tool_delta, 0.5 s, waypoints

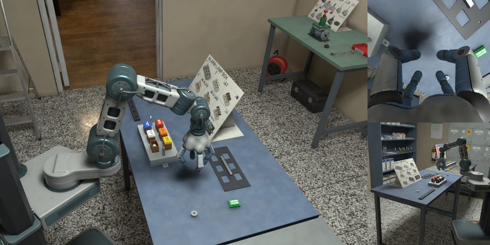R 76 919 960, -1 100 1, 23 1 -97, 57, tips 0 -38 158, 37 0 157, 0 38 158, -37 0 157. Base. Camera 1045, 2 60 80, 100 -3 0

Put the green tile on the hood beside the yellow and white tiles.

R621638576499501506499t500500500i500500500m500501500r500500500 B500500500
